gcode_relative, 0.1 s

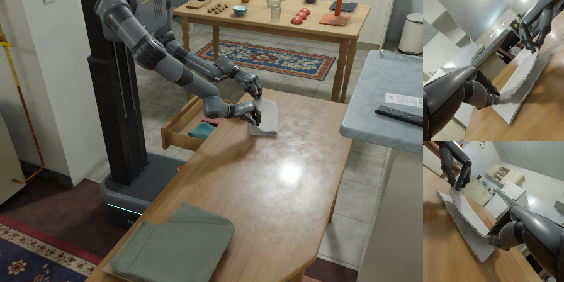R 604 -65 773, 43 31 -85, 56 64 52, 0, tips 16 41 124, 24 53 126, 6 53 126, -13 47 121. L 552 136 780, 55 -6 -84, -80 27 -54, 0, tips 13 -40 124, 24 -51 125, 6 -53 126, -13 -47 121. Base. Camera 982 -1447 1657, -31 76 -57, 93 37 -1

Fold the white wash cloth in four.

T1 G91 G1 X0.0 Y-0.4 Z-1.0 A0.0 B0.0 C0.0 S0.3
T2 G91 G1 X-0.4 Y0.1 Z-0.8
